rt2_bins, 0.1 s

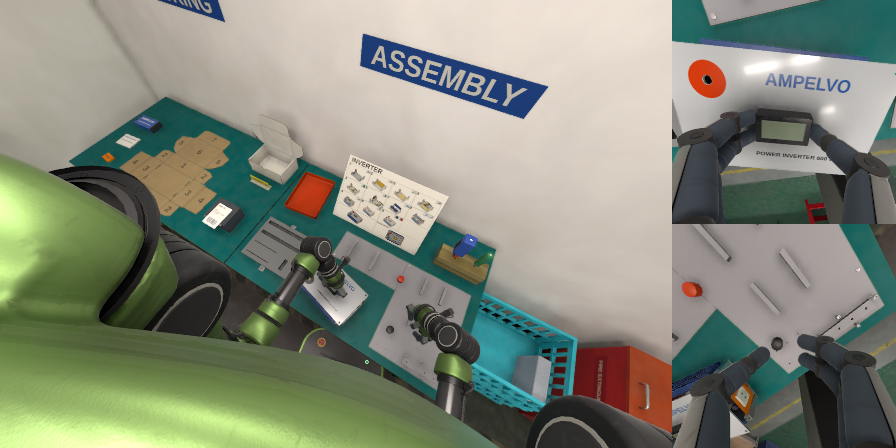R 283 -180 149, 1 0 -100, -73 -69 0, 30, tips 0 -24 145, 12 23 146, -12 23 147. L 316 124 110, 0 1 -100, -43 -90 -1, 53, tips 0 35 145, 12 -36 147, -12 -36 147. Base. Camera 93 24 1015, 45 18 -87, 36 -93 0

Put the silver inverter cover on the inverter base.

0 128 128 128 128 128 128 193 128 128 128 128 128 128 128 128 128 128 128 126 128 127 127 177 128 128 128 128 128 128 128 128 128 128 128 128
